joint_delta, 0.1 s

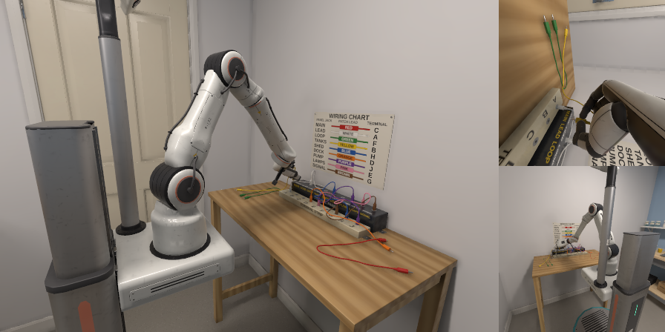R joints -14 23 117 -47 -39 -16, 704 263 124, 80 5 -59, -2 100 6, 0, tips 25 52 155, 26 79 157, 9 64 89, -14 61 79, -31 60 72. Torso joints 556. Base. Camera -81 -642 472, 48 84 -24, 87 -50 1

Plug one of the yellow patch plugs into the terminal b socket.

R503547475537500434500t501508496i501492496m500500500r500500500l501500500 B500500500
